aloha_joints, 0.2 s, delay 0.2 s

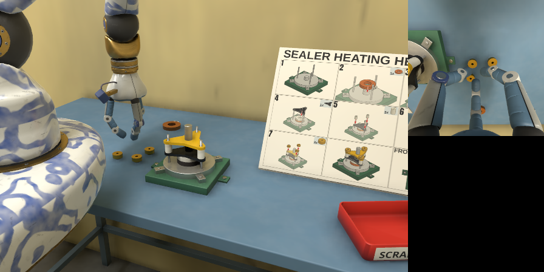R joints 35 34 41 135 -52 28 -11, 379 8 79, 0 0 -100, 50 87 0, 18, tips 0 -17 146, 15 9 145, -15 8 145. Torso joints 584. Base. Camera -280 -458 404, 85 35 -39, 38 -92 0
[0.618, 0.601, 0.714, 2.357, -0.909, 0.482, -0.194, 0.13, 0.000, -0.017, 0.146, 0.015, 0.009, 0.145, -0.015, 0.008, 0.145, 0.584, 0.000, 0.000, 0.000]

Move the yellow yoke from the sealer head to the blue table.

[1.074, 0.514, 0.933, 2.312, -0.711, 0.643, -0.648, 0.15, 0.000, -0.018, 0.147, 0.016, 0.009, 0.147, -0.016, 0.009, 0.147, 0.583, 0.000, 0.000, 0.000]
